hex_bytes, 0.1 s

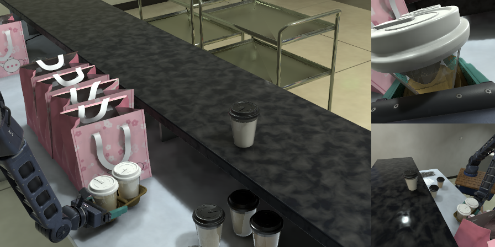R -283 1011 1350, 62 26 74, 77 0 -64, 97. Camera 1884, -2 48 88, 100 5 0

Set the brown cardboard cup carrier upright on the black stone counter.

9168047B2800800800350
